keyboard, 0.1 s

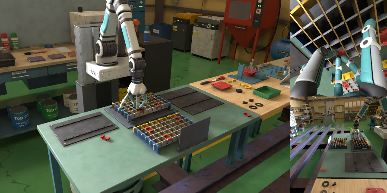R -27 638 1268, 1 100 0, 69 -1 -72, 13, tips 0 -16 146, 98 -32 141, 10 12 147, -8 10 147, -99 -32 140. Base. Camera 703, 1 41 91, 100 -3 0

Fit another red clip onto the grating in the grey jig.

> a9 r6 s11 z4 thumb 0 -1 0 index 2 -1 -2 middle 0 2 0 ring -2 3 0 little -6 -2 -4
